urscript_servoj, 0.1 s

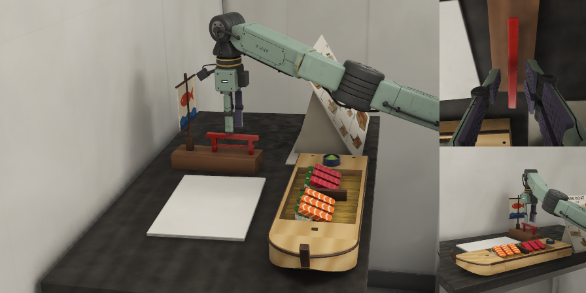R joints -27 113 88 52 73 106 -23, 856 -7 124, 0 0 -100, -8 -100 0, 32. Torso joints 600. Base. Camera 481 1581 652, 23 -91 -34, -97 -23 -5
servoj([-0.4782, 1.9771, 1.5337, 0.9054, 1.2659, 1.8439, -0.3954])
rq_move(187)
set_torso([0.600])
set_base([0.000, 0.000, 0.0000])

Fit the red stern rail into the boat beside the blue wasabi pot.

servoj([-0.4933, 1.9584, 1.5373, 0.9421, 1.2703, 1.8202, -0.4117])
